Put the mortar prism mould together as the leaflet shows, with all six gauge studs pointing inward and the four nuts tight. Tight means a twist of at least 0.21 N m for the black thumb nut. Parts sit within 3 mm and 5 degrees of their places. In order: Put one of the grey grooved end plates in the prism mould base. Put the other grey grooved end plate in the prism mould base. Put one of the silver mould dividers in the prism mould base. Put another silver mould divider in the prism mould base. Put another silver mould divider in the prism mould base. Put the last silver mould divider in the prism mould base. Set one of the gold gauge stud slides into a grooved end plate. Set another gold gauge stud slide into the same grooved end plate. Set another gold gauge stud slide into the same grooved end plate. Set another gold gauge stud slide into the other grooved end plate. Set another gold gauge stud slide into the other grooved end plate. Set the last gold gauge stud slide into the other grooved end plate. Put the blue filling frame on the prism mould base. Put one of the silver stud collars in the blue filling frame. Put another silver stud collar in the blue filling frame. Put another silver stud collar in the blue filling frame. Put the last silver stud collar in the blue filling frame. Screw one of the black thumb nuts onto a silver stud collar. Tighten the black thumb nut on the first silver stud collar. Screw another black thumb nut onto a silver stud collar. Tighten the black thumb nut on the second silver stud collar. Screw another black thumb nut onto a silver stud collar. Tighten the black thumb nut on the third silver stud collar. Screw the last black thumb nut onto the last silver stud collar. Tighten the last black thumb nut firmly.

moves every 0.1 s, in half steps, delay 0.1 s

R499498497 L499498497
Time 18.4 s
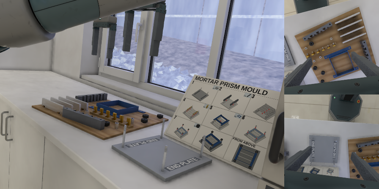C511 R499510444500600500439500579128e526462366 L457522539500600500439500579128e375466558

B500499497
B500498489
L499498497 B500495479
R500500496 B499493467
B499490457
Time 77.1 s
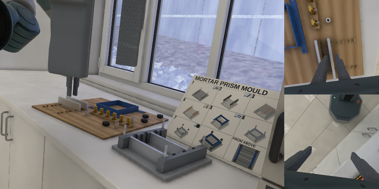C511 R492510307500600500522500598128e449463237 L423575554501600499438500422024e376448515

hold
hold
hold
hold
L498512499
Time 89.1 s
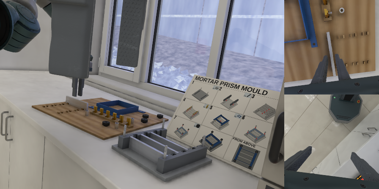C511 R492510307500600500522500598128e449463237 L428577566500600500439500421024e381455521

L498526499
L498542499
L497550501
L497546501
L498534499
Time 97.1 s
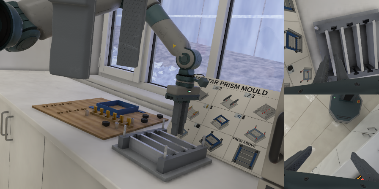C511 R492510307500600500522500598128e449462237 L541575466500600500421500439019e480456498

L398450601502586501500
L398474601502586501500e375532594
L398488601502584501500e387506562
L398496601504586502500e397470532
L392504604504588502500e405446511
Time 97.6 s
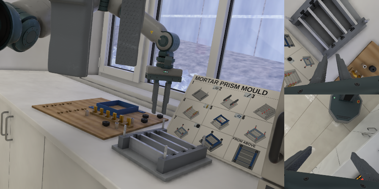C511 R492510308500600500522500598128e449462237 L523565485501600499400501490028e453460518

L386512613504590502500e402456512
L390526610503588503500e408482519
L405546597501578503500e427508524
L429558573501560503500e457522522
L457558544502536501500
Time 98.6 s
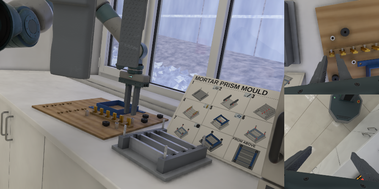C511 R492510307500600500522500598128e449463237 L497577511500600500422500562028e431457524

hold
L498512499
L498526499
L498534499
L498530499
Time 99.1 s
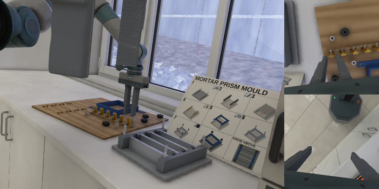C511 R492510307500600500522500598128e449463237 L497579511500600500421500562028e432458525

L498520499
L496508498500502500500
hold
L497498497500500500472
hold
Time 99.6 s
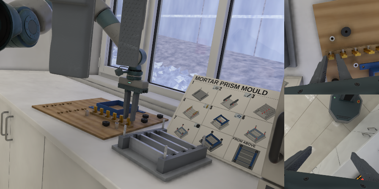C511 R492510307500600500522500598128e449463237 L497583511500600500422500562028e433461526

hold
hold
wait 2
L498480499
L498460499500498500500
L501432494500484500500
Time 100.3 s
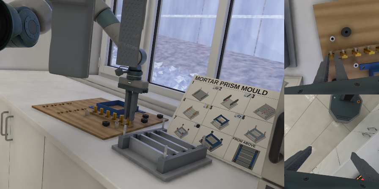C511 R492510307500600500522500598128e449463237 L497583511500600500422500562017e433461526

L508412484500464500500
L521406464500438500500
L536412446500418500500e528444464
L549432428500406500500e555450457
L559452415500400500500e576452449
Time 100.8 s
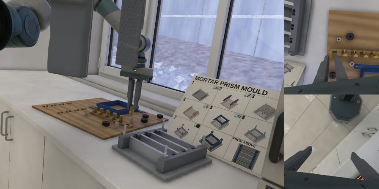C511 R492510307500600500522500598128e449463237 L500568507500600500408500538017e432452521

L565470407498398499500e590458443
L567482403498398499500e599460433
L567492403499398497500e604460423
L564502404499402497500e607466415
L561516411499418497500e605476416
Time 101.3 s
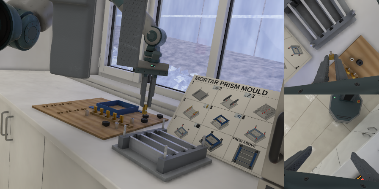C511 R492510307500600500522500598128e449462237 L513562490499600501405499470017e449442509

L553530423499436497500
L535540448499460497500
L517540473
L504526491
L498512499
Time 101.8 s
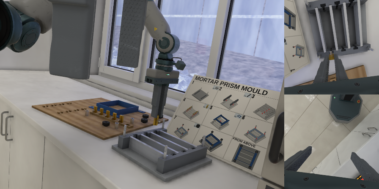C511 R492510307500600500522500598128e449462237 L523567476499600501426500433017e467439496

hold
hold
hold
hold
L498502499
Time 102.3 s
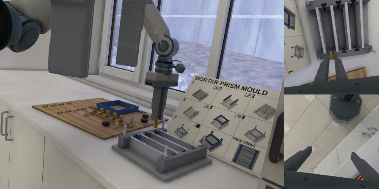C511 R492510307500600500522500598128e449462237 L523569476500600500426500433017e468440496

L498506499
L498510499
L499512497
L499512497
L498512499
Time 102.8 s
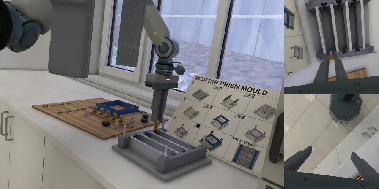C511 R492510307500600500522500598128e449462237 L523571476500600500426500433017e469441495

L496512498
L496512498
L496512498
L498512499
L498512499
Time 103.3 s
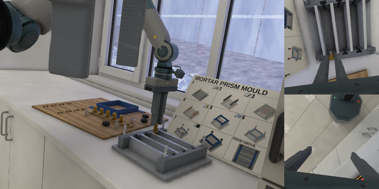C511 R492510307500600500522500598128e449462237 L523574476500600500426500433017e471442495

L498512499
L498512499
L498512499
L498512499
L496512498
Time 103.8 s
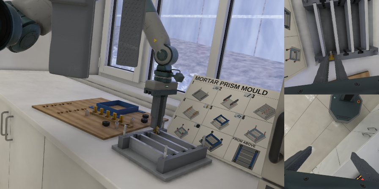C511 R492510307500600500522500598128e449462237 L523577476500600500426500433017e472444495

L496512498
L496510498
L498506499
L498502499
hold
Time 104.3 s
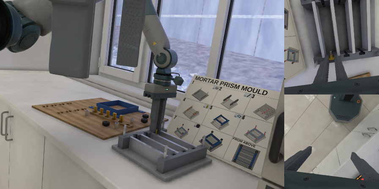C511 R492510307500600500522500598128e449462237 L523580476500600500426500433017e474445494

hold
hold
L496498498500500500510
L496498498500500500507
hold
hold
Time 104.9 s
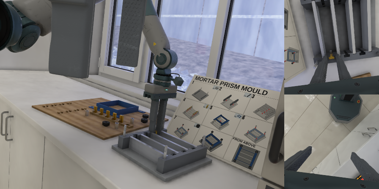C511 R492510307500600500522500598128e449462237 L523580476500600500426500433024e474445495

L497490501500502500500
L495474502
L484462515500514500500
L469454534500530500500
L449460558500552500500
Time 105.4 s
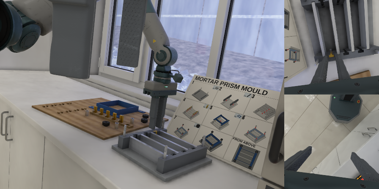C511 R492510307500600500522500598128e449462237 L522577477500600500424500436024e472444496

L435470574500572500500e404512579
L427480585500586500504e396522582
L423488590502594501500
L422494592502596501500
L420496591502598501500
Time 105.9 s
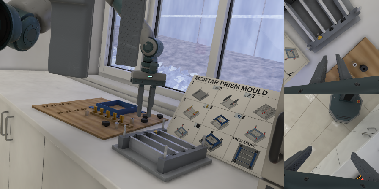C511 R492510308500600500522500598128e449462237 L510572492501600500402501482028e452446511

L420500591502598501500
L421502589502596501500e413516535
L426508585504588502500
L433512579504574502500
L445520563502554501500
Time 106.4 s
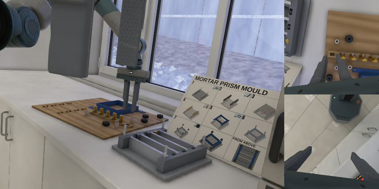C511 R492510307500600500522500598128e449463237 L495573510501600500411501546028e431450521

L462524544502532501500
L477524525501516503500
hold
hold
hold
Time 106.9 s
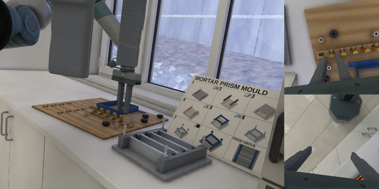C511 R492510307500600500522500598128e449463237 L489577517500600500422500562028e425453523

hold
hold
hold
L496512498
L496526498
L495536497
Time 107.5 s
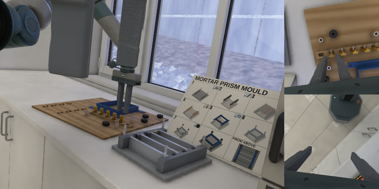C511 R492510307500600500522500598128e449463237 L489578517500600500421500562028e426453523

L496532498
L498520499501500498500
hold
hold
L496498498500500500472
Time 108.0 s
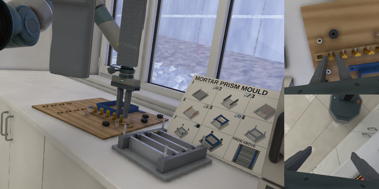C511 R492510307500600500522500598128e449463237 L489583517500600500421500562028e428456525

L496498498
hold
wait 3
L498480499
L499460497501498498500
L503430488501484498500
